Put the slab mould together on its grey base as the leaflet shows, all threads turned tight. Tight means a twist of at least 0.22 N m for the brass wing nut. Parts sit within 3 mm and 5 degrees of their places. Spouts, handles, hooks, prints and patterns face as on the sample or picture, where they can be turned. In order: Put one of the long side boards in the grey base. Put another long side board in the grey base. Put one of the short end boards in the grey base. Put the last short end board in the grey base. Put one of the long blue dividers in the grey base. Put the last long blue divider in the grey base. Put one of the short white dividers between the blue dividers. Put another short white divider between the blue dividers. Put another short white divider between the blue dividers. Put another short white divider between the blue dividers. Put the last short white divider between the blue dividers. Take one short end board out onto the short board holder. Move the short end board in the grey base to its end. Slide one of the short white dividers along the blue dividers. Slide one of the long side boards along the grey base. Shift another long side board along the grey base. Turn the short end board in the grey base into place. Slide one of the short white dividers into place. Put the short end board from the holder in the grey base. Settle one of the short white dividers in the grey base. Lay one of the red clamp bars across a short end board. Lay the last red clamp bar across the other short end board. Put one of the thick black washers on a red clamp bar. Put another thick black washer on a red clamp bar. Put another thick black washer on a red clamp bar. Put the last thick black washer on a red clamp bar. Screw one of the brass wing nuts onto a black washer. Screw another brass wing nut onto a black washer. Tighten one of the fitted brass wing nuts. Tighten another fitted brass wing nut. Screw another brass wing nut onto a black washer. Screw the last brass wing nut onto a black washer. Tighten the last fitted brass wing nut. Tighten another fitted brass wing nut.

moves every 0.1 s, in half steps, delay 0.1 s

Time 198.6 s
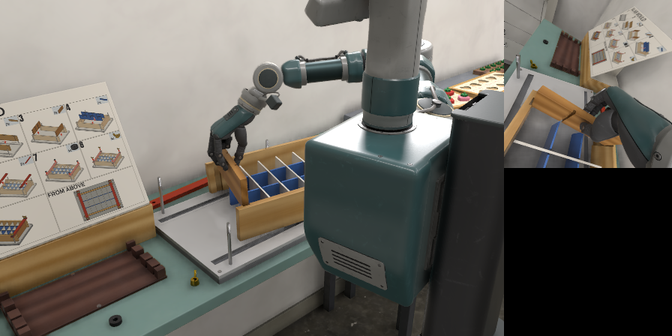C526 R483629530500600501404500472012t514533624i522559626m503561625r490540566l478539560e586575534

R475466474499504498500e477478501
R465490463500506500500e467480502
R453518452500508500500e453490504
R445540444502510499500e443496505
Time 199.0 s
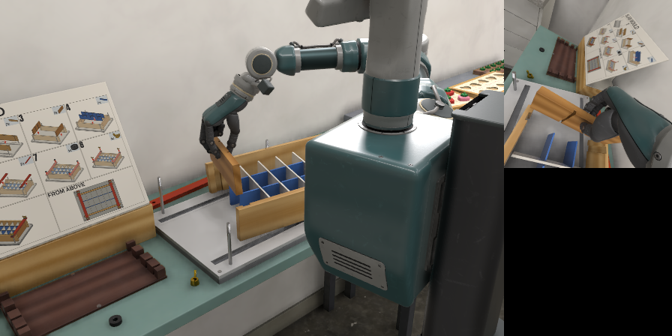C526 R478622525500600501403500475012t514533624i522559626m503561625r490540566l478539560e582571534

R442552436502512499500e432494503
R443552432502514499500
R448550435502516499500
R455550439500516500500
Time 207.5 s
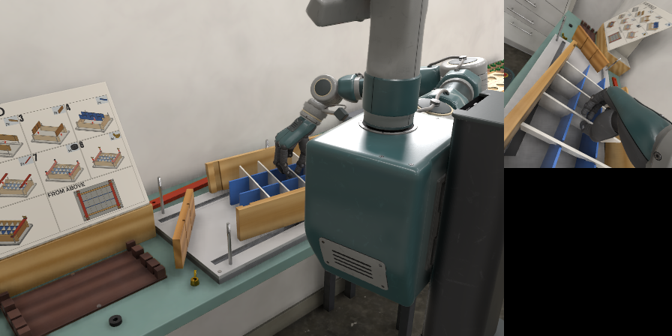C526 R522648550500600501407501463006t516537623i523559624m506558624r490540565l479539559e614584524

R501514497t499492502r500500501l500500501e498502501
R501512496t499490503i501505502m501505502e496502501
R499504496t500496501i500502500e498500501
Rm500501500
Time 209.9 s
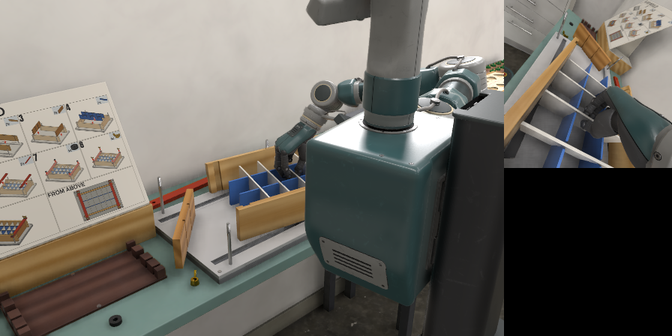C526 R522651550500600501407500463001t514538625i520554625m504555626r490540566l478539560e613584525

R489498493t501514495i500491496
R489498493
R489498493
R489498493
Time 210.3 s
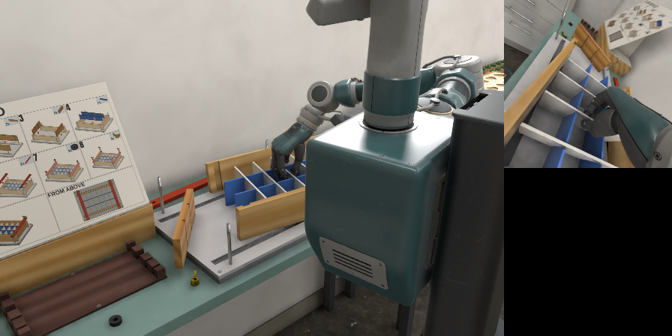C526 R519651549500600501407500463000t514540625i519554624m504555626r490540566l478539560e612584525

R489498493
R489498493
R489498493
R489498493500498500500t500503499i502498500m500499500
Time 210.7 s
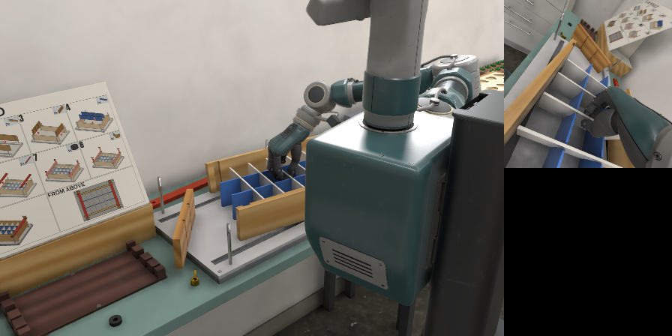C526 R517651548500600501407500463000t514540624i520553624m504555626r490540566l478539560e610583526

R489498493t501505498i502497500m500498499
R489498493t502508497i502497500m500497499
R489500491t503512495m500496498
R487500492t504518493i500500499
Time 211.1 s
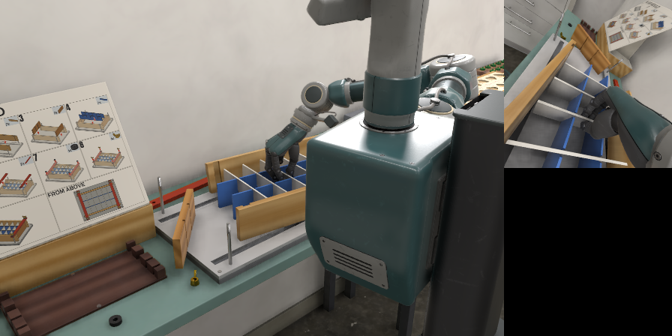C526 R516651548500600501407500463002t514536625i522550624m504554625r490540566l478539560e609583527

R484498490t505523491i499501500m501497498
R501498497t506528488i499502500m501499499
R503498497t507533487m501501500
Rt506531487
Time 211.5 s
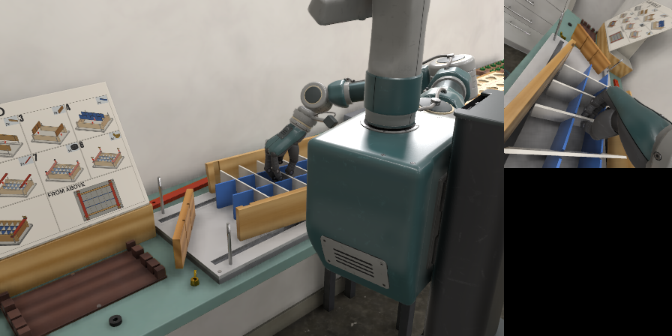C526 R516651548500600501407500463000t515539624i521552624m505556625r490540566l478539560e609583527

Rt506529488m499497500
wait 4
R491496492
R491494490
R489492491
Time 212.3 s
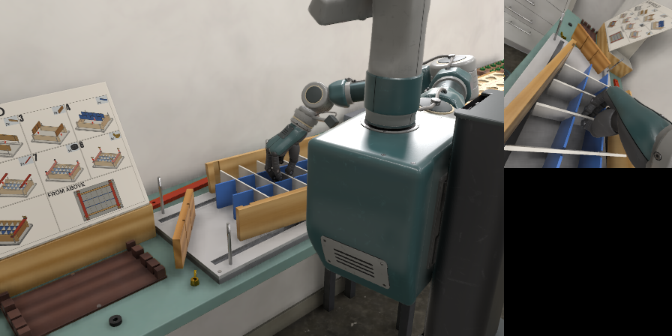C526 R516651548500600501407500463000t514540624i521553624m504558627r490540566l478539560e609583527

R486492490
R482492489t501503498i500497499
R489498493500498500500t499497499i499489497
R494500495t498494499i499487496
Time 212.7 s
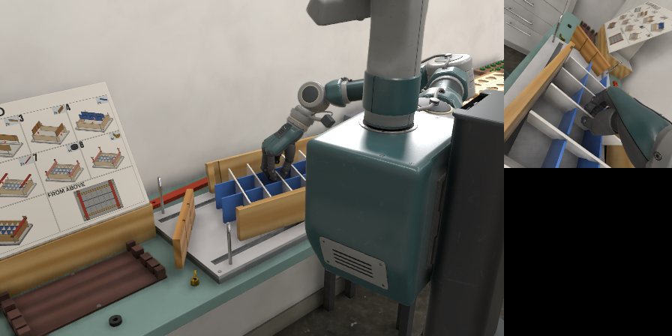C526 R513650546500600501408500462000t517544623i522559626m503558627r490540566l478539560e607583528

R497500497500498500500t498498499i499489496
R494500495502496499500t498503499i499491496
R490502495502496499500t499508499i499492497
R489502493500496500500
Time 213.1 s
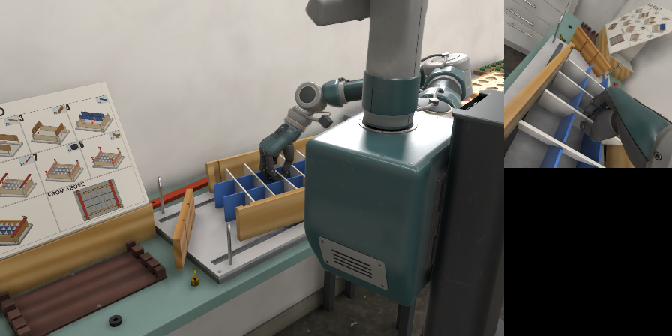C526 R512650546500600501408500460002t515535624i521550624m504554625r490540566l478539560e606583528

R489500493500496500500
R490498495500496500500
R490498495500496500500
R490498495500496500500
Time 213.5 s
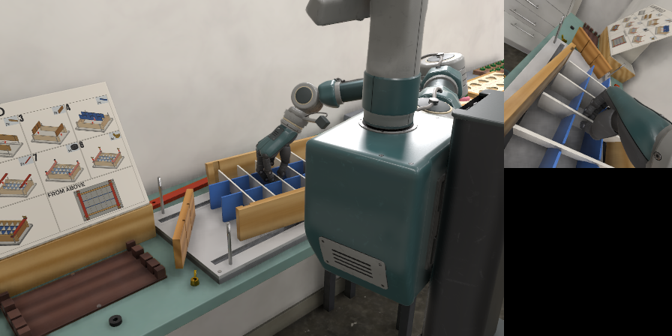C526 R510651546500600501409500458001t514536625i520551624m504554625r490540566l478539560e604583529

R490498495500496500500
R490498495500496500500
R490500495500496500500
R489500493
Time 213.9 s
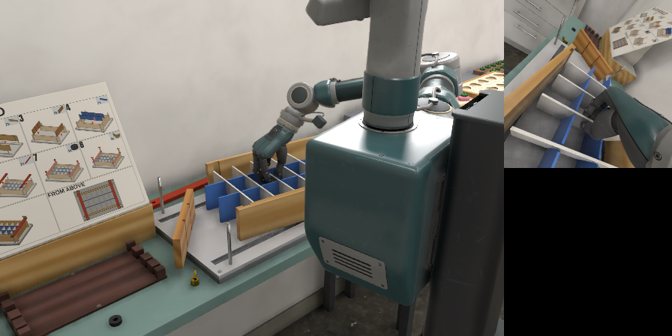C526 R508651545500600501411500455001t514536625i520550624m504554625r490540566l478539560e601583530

R490498495501496502500
R490498495
R490498495500496500500
R490498495
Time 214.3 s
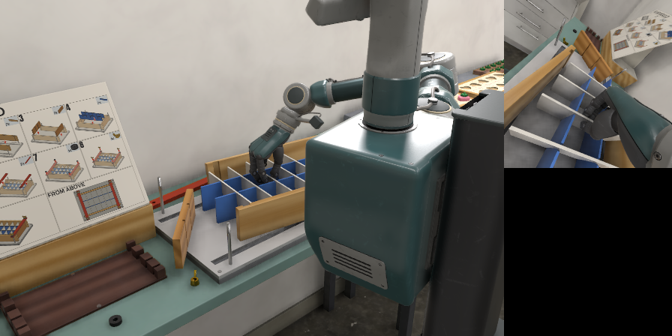C526 R505651545499600501412500453001t514536625i520550624m504554625r490540566l478539560e600583531

R488498495500496500500
R490498495
R492498496500498500500
R494498495502498499500
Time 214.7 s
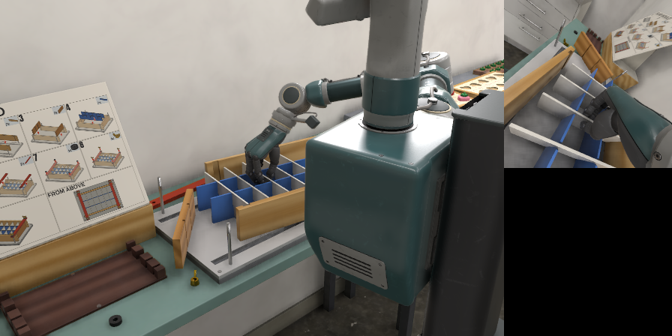C526 R503651544499600501413500451001t514536625i520550624m504554625r490540566l478539560e597583532

hold
hold
hold
R501500497
R504500499
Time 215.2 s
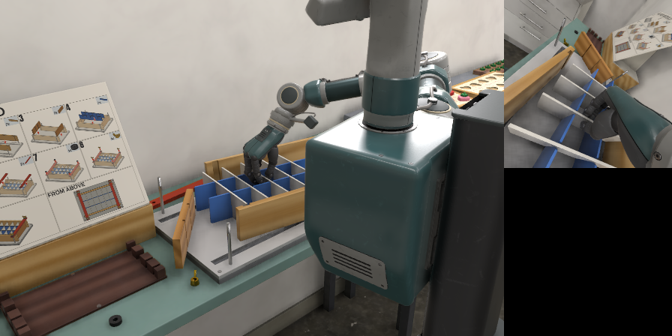C526 R502651544500600502413500450001t514536625i520550624m504554625r490540566l478539560e596583532

R504500501
R504500501
R504500501
hold
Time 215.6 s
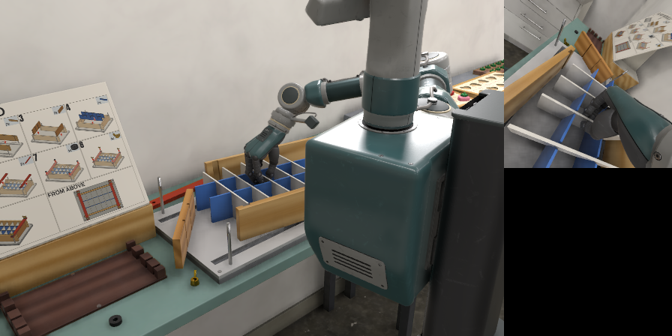C526 R503651544500600501413500450001t514536625i520551624m504554626r490540566l478539560e597583532

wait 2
Rt500504499i500496499
R501500497t500499500i500499500
Ri500501500m500501500
Rt500498500i500501499m500502500
Rt500498500i499502500m500503500
Rt500497500i499503500m499503500
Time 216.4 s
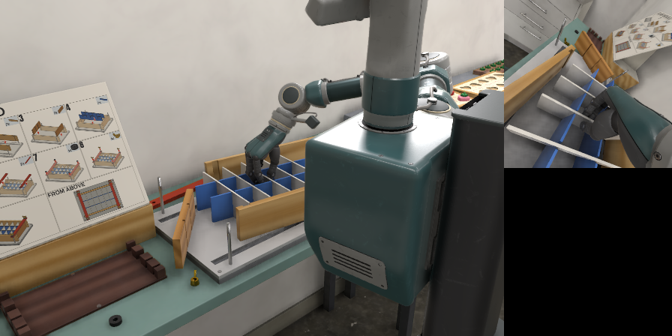C526 R503651545500600501413500450004t514535625i521552624m504555626r490540566l478539560e597583532

Rt500493500i500512501m500509500
Rt501493500i502513501m501510500
Ri503510501m502508500
Ri503504500m502504500
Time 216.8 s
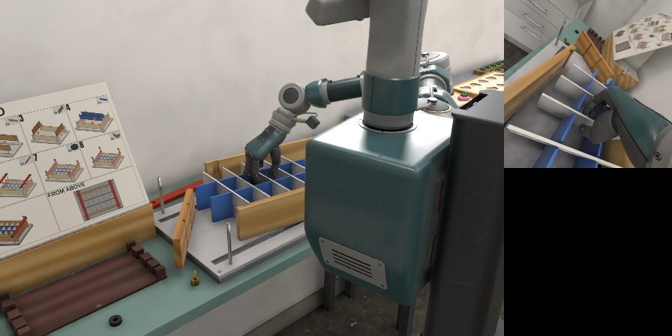C526 R503651545500600501413500450022t515528625i521564626m504565625r490540566l478539560e597583532

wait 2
Rm501500500
hold
R499496498
R499492498
R501484496
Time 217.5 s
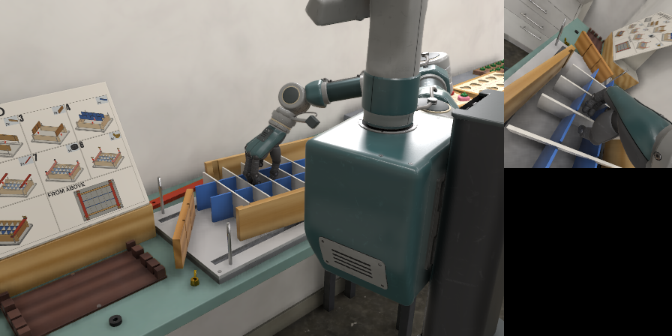C526 R503651545500600501413500450025t515526625i523566625m506567625r490540566l478539560e597583532

R501474496500498500500
R503464495500492500500
R505460494500482500500e494488502
R508464493500470500500e487490504
